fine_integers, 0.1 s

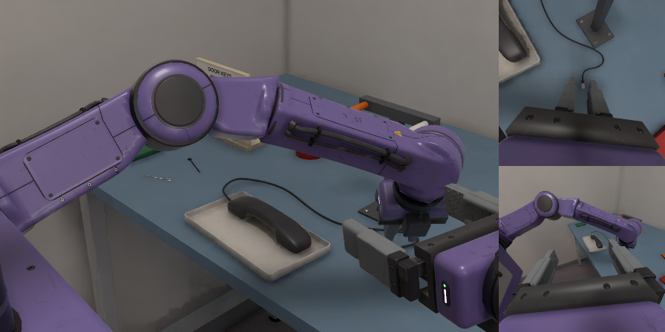R 390 -81 323, 26 95 -16, 96 -25 8, 94. L 699 156 72, 35 42 -84, 78 -63 1, 24. Camera -9 -371 617, 55 70 -45, 78 -63 -2
39031,-8087,32311,-15030,-12526,-13598,9400,69925,15608,7171,-25277,-12099,-7543,2379

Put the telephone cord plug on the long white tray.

39081,-8074,32297,-15032,-12524,-13594,9400,70999,15745,4329,-25147,-12161,-7395,1979
